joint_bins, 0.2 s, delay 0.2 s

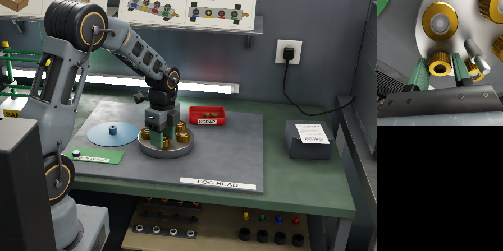R joints 27 20 112 0 48 88, 430 -191 65, 0 0 -100, 90 -43 0, 43. Torso joints 454. Base. Camera -670 -404 698, 88 11 -47, 14 -99 3

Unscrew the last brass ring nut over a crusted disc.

128 128 128 128 128 218 118 128 128 128 128
